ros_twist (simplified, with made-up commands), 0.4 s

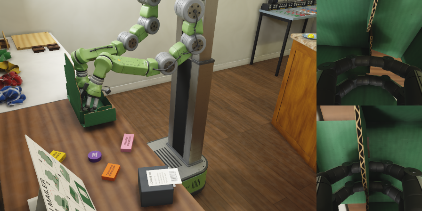R 535 -101 3, 2 0 -100, 5 100 0, 0, tips 18 -9 129, 18 5 129, -18 5 128, -18 -10 128. L 601 129 74, 46 0 -89, 0 100 0, 0, tips 18 5 129, 18 -5 129, -18 -4 130, -18 5 130. Base. Camera 913 1332 800, -45 -74 -50, -87 50 3

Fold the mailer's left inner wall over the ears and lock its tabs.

right_twist: {linear: {x: 0.000, y: 0.000, z: 0.000}, angular: {x: 0.00, y: 0.00, z: 0.00}}
right_gripper: {position: 0.000}
right_thumb: {thumb_x: 0.000, thumb_y: -0.002, thumb_z: 0.003}
right_index: {index_x: 0.000, index_y: 0.002, index_z: 0.003}
right_middle: {middle_x: 0.000, middle_y: 0.001, middle_z: 0.001}
right_ring: {ring_x: 0.000, ring_y: -0.001, ring_z: 0.002}
left_twist: {linear: {x: 0.000, y: 0.000, z: 0.002}, angular: {x: 0.00, y: 0.00, z: 0.00}}
left_gripper: {position: 0.000}
left_thumb: {thumb_x: 0.000, thumb_y: 0.000, thumb_z: 0.000}
left_index: {index_x: 0.000, index_y: 0.000, index_z: 0.000}
left_middle: {middle_x: 0.000, middle_y: 0.000, middle_z: 0.000}
left_ring: {ring_x: 0.000, ring_y: 0.000, ring_z: 0.000}
cmd_vel: {linear: {x: 0.000, y: 0.000}, angular: {z: 0.000}}
